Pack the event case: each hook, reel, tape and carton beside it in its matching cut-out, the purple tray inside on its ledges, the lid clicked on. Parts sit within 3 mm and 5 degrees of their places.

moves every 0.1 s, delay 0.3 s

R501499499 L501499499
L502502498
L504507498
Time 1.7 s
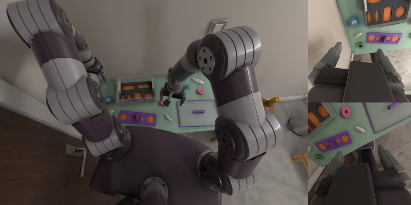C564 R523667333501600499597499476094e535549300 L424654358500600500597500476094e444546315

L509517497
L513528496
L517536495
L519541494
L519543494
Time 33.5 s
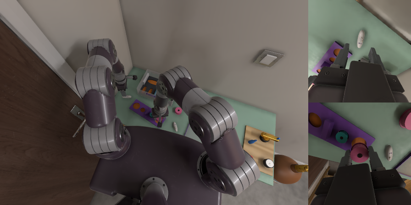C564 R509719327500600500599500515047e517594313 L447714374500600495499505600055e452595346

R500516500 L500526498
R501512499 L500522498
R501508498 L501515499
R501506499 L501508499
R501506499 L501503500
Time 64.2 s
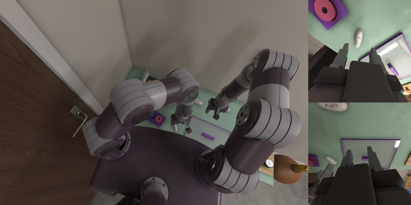C564 R586699330500600500597500476041e578574312 L536714318500600500597500523058e520589307

L496521500
L496527500
L497526500
L498522499
L498515499
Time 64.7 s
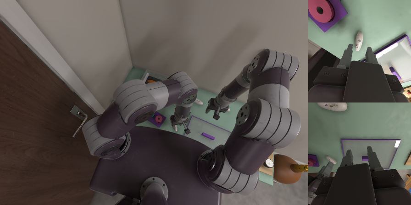C564 R586699330500600500597500476041e578574312 L535723318500600500597500523038e521598309

L499508499
L500503500
hold
hold
hold
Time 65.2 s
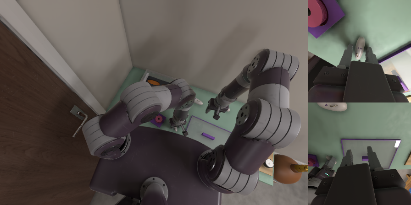C564 R586699330500600500597500476041e578574312 L535730318500600500597500523038e521605309

hold
L498499499
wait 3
L499499500500499500462
hold
L499500499500500500500
L499500499
L499496499
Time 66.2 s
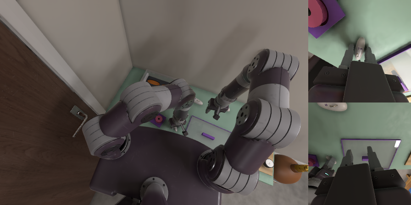C564 R586699330500600500597500476041e578574312 L534730318500600500597500524022e521605309

L499489500
L499477500
L499463500
L496456504500502501500
L490455512500504501500
L483462523500507501500
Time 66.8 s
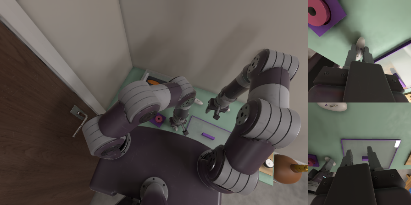C564 R585699330500600500597500476041e578574312 L534723318501600500597499523021e520595308

L477472534500509501500
L473482541500511501500
L470490544500513500500
L469495544500513500500
L469497545501514501500
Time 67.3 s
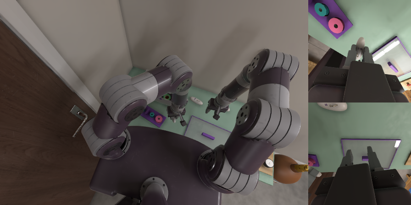C564 R586699330500600500597500476041e578574312 L527703330501600500599499511021e509579317

L469497545501514501500
L469497545501514501500
L469497545501513501500
L469497546501513501500
L470499545501512500500
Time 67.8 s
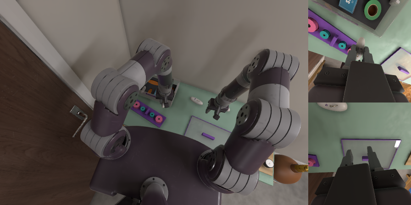C564 R586699330500600500597500476041e578574312 L510701353501600499599499486021e494580331

L470501543501510500500
L474506537501507501500
L480512528501504501500
L488521517
L495532507
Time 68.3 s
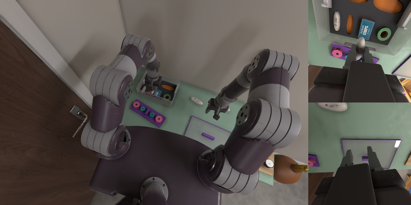C564 R586699330500600500597500476041e579574312 L494701377501600499594499465021e482587341

L499538502
L499536499
L499527499
L500517499
L500509499
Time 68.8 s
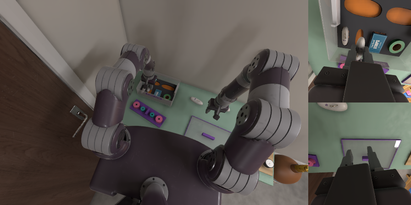C564 R586699329500600500597500476041e579574312 L490717383500600499593500463021e481604345

hold
hold
hold
L499503500
L498506501
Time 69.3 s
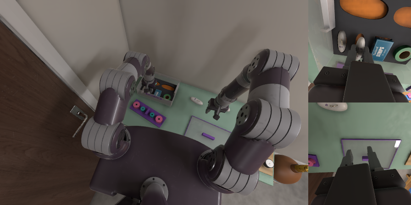C564 R586699329500600500597500476041e579574312 L490724383500600500593500463021e481608345

L498508500
L499509499
L499507500
L499504499
L500501499
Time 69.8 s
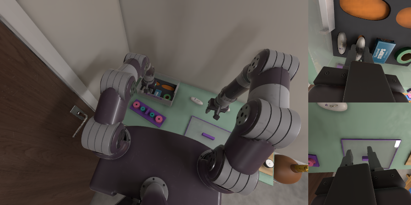C564 R586699329500600500597500476041e579574312 L489727383500600499593500463021e480612345

hold
hold
hold
hold
hold
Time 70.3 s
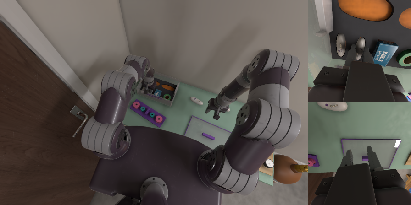C564 R586699330500600500597500476041e579574312 L489728384500600500593500463021e480613346

L499500499500500500510
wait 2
L500500499
L500496499
L500488499
L500474500
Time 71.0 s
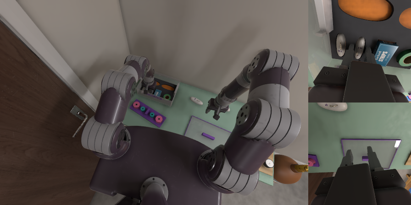C564 R586699330500600500597500476041e579574312 L489728384500600500593500463031e480613346

L499459499
L496450493500499500500
L492449485500496500500
L488458478499493500500
L486472473499492500500
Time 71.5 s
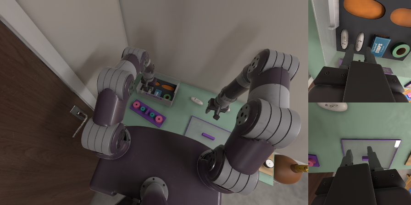C564 R586699329500600500597500476041e579574312 L489712383500600501593500464031e480597344

L487485475499493500500
L490492482499495500500
L494495490
hold
hold
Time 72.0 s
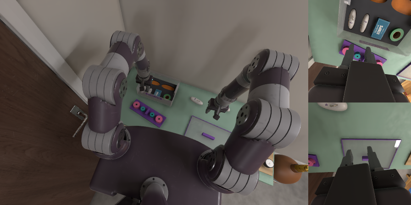C564 R586699330500600500597500476041e579574312 L483699371500600501597500475031e476580339

L500500498
hold
B504501498
B515505490
B529509480
B540512472
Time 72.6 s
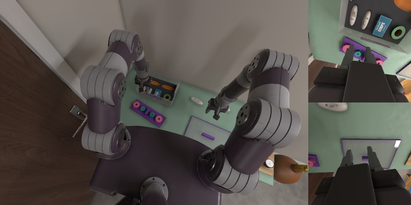C564 R586699330500600500597500476041e579574312 L482698370500600500597500475031e476579339

B545513469
R500501503499500500500 B544513470
B537511474
L500496495 B525507482
hold
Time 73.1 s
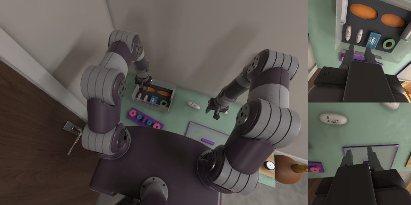C564 R586699329500600500597500476041e579574313 L483699370500600500597500475031e477580340

hold
hold
R500499500
hold
hold
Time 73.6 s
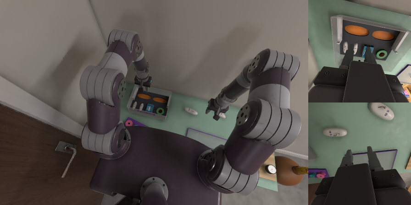C564 R585699329500600500597500476041e578574312 L482698370500600500597500475031e476579338

hold
hold
R500499498500500500510 L501498497500500500520
R504500501500498500500 L506500497500502500500
R509501504500495500500 L513501496500505500500
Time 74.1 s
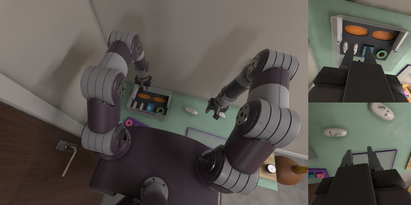C564 R586699329500600500597500476041e578574311 L482699370500600500597500475031e476579337

R516503506500490500500 L522501493500510500500
R520504508500486500500 L530501490500515500500
R521503508500483500500 L533501488500517500500
R521502508501482499500 L532501488500518499500
R520503507501482499500 L529501490500519499500
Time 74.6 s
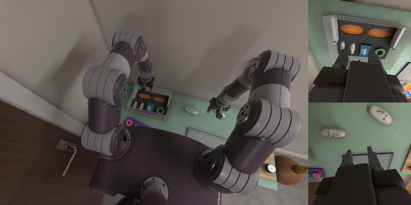C564 R591700332500600499599500487051e583576312 L490699368500600500594500465051e483580336

R518503508500482499500 L527501491500518499500
R517503508500482499500 L526502491500518500500
R517503507500482499500 L525502491500518500500
R518504507500482499500 L525501491500518499500
R518506507500482500500 L524500491500519499500
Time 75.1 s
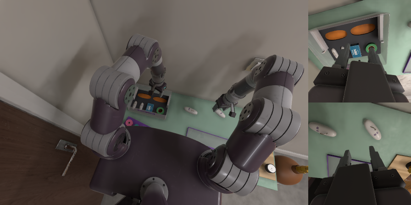C564 R602702337500600500598501521051e588581312 L507700363500600500576500435051e493582333

R518508507500482500500 L523501492500519499500
R517511507500484499500 L523501492500518499500
R515515506501487499500 L523501492500518500500
R511516504501490499500 L523501491500518500500
R506513503 L523501492500518499500
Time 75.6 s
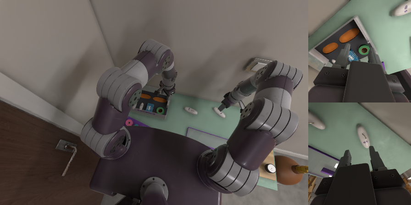C564 R612706342499600499585501553051e594589313 L520701359500600500549500413051e502584330

R501510501 L523501492500518499500
L523500492500518499500
R498500499500500500500 L523501491500518500500
R499499499 L525501491500518500500
L526502490500518499500
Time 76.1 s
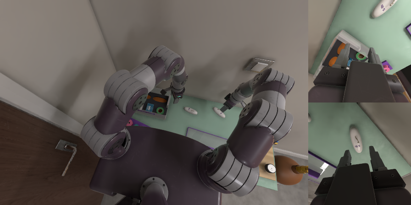C564 R616714344500600500578500563051e595596314 L534702355500600500516500401051e509587326

L527502490500518499500
L528503490500518499500
L530507490500518499500
L530510490500517499500
L525514491500513499500
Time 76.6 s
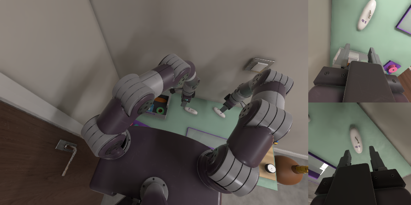C564 R616714344500600500578500563051e595597314 L549704351499600500481499402051e517593321

L519517493500510499500
L510515496
L503511498
L500505499
hold
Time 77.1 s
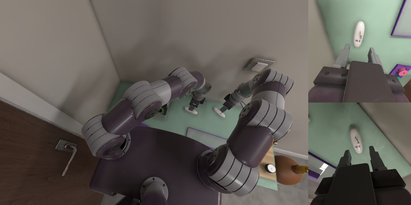C564 R616714344500600500578500563051e595597314 L562711347499600499456499410051e523605318

L499499499501500500500
hold
hold
L498504501
L498511502500499500500
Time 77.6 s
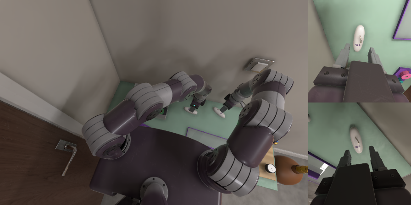C564 R616714344500600500578500563051e595597314 L563714347500600500456500410051e524607317

L499521501
L500527502500499499500
L499527501500499499500
L499522500
L499515499
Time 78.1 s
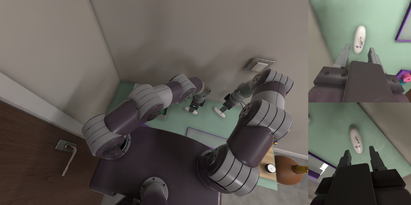C564 R616714344500600500578500563051e595597314 L563721347499600500457499410051e523616318

L499509499
hold
L499500499
hold
hold
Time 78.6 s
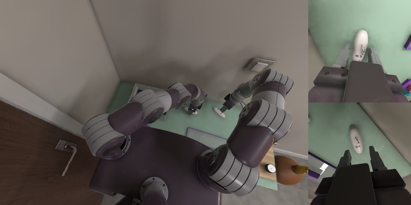C564 R616714344500600500578500563051e595597314 L563730348500600499458499409051e523625317

L498499499500500500460
L498499499500500500460
L499499500500500500465
hold
L499498499
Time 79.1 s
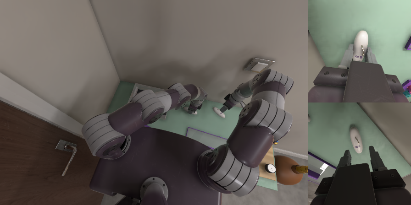C564 R616714344500600500578500563051e595597314 L563730348500600500458500409035e523625317

L499492499
L499484499
L498470499
L497458500
L489453503500499501500
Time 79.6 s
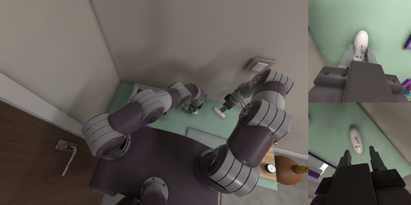C564 R616714344500600500578500563051e595597314 L563727348500600500458500409035e523621318

L479455506500498501500
L466465511499498501500
L456477514499498501500
L450488516499497501500
L449495517500496501500
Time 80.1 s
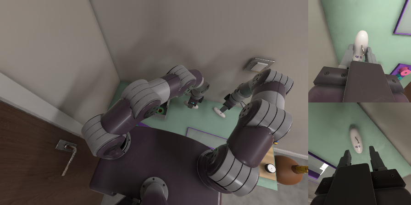C564 R616714344500600500578501563051e595597314 L552704351501600500460500408035e519596321

L449498517500496501500
L448498517500497501500
L448499517500497501500
L448499517501497500500
L448499518501496500500
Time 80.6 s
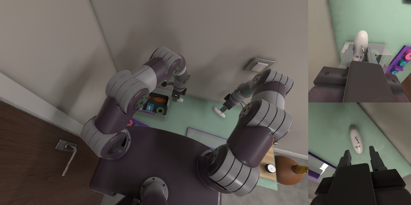C564 R616714344500600500578501563051e596597314 L528702359500600499466499406035e505586329

L448499517500496501500
L448499517500497501500
L448501517500498501500
L448504517500498501500
L451510516501498501500
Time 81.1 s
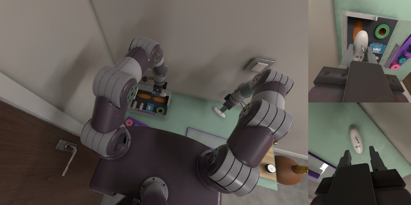C564 R616714344500600500578500563051e596597314 L501702368501600499471500404035e488584337

L465524511501498501500
L481536506
L492537502
L497531500
L499521499
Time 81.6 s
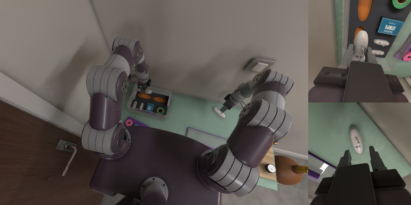C564 R616714344500600500578500563051e596597314 L481712375500600499475499403035e475593343

L499513498
L499506499
hold
hold
L500499499
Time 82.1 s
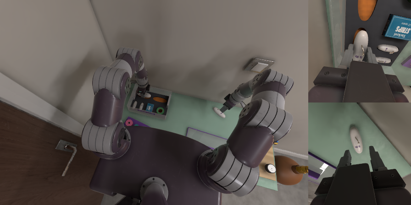C564 R616714343500600500578500563051e596597313 L480723375500600500475500403035e475603345

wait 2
R496504498500498500500 L499501500
R494510498500497500500 L500504500
R493520498500497500500 L500506500
R494527498500498500500 L500507500500499500500
R497527498 L499508499
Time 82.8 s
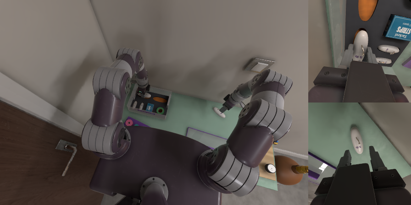C564 R615716343500600499576501565051e596598314 L480724375500600500475500403035e475604345

R499523499501499499500 L499507499
R500516499 L499504499
R500508499 L500502499
R499503499
hold
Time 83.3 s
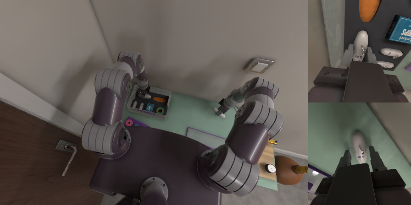C564 R614730343500600499574500567051e595611315 L480728375500600499475499403035e475608345

L499499499
hold
hold
hold
R501498499
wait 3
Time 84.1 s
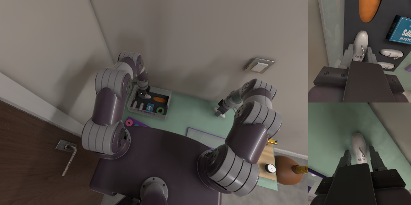C564 R614731343500600500574500567051e595612315 L480728375500600500475499403035e475608345

R499499499500500500460 L499499499500500500510
R499499499500500500460
R500499499500500500465
hold
R499496499 L500496499
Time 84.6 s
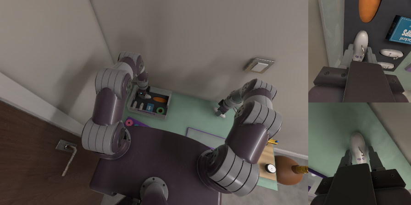C564 R614731343500600500574500567035e595612315 L480728375500600499475499403045e475608345

R499489499 L500490499
R499477500 L499480498
R499465499 L498468495
R497460499 L498459493
R493462500500499501500 L498454492
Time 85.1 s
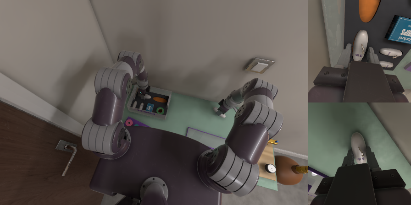C564 R614727342500600500574500567035e595606314 L480725375500600499475499403045e475604344

R485467502499497501500 L496459484500496500500
R476472504499496500500 L493472471499489500500
R466478507500495500500 L492482464499485500500
R457484509500493501500 L492489464499483500500
R451490510500492501500 L492493466499483500500
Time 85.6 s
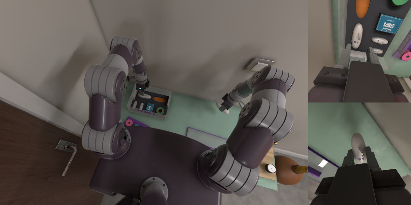C564 R609709344500600500573500569035e590588315 L479705369500600501480501402045e474582339

R448495512500491500500 L492494467499484500500
R447498512500491500500 L493494469499486500500
R446499510500490501500 L494494472499488500500
R447498511500490501500 L496496478500492500500
R447498511500490501500 L497497485500495500500
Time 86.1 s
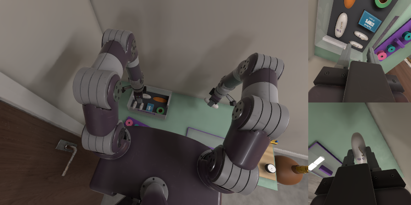C564 R585702349501600500562499578035e573582319 L475699351500600500511500401045e473574333

R447498511500489501500 L498498491
R447498511500490501500
R447498511500490501500
R447498511500490501500
R447499511501491501500
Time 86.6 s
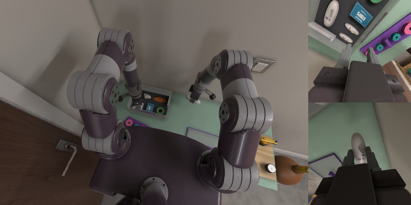C564 R554702355501600499545500589035e554583322 L474698342500600500522500402045e472572330

R447499511501492501500
R449500510500493501500
R452502509500494501500
R460505508500495501500
R469509506
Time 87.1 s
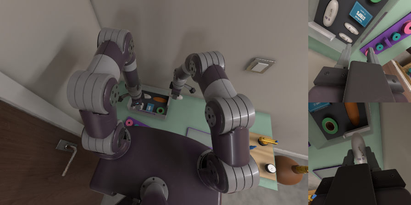C564 R529701361501600500531500595035e535587322 L474698342500600500522500402045e472572330

R481515504501498501500
R491521502501499501500
R497526500
R500529499
R501526499
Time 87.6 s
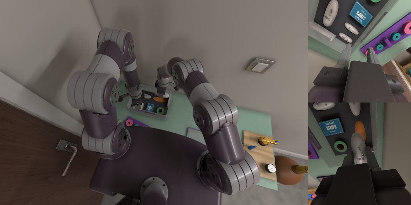C564 R512707364501600499525500597035e527597323 L474698342500600500522500402045e473572330

R501517499
R501508499
R501502499 L501499498
hold
hold
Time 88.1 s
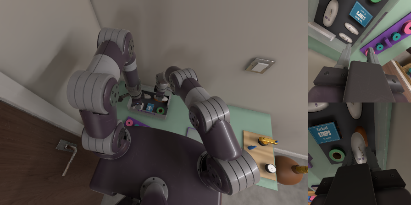C564 R512720364500600500525500597035e527608323 L474698342500600500522500402045e473572330

hold
hold
hold
R501500499 L502499499
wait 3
R500501502
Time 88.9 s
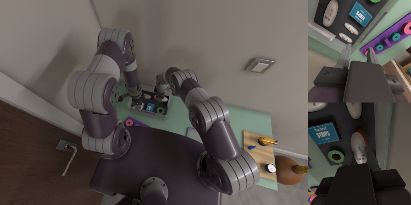C564 R512720364500600500525500597035e527608323 L474698342500600500522500402045e473572330

R499504504
R499510504
R500515502
R500515501
R500512500
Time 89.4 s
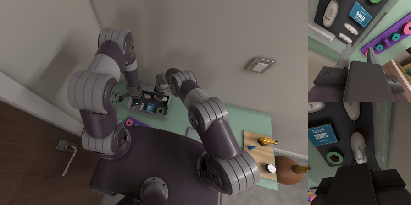C564 R511723366501600499525501597035e527612323 L474698342500600500522500402045e473572330

R500508499
R500504499
R501501499
hold
hold
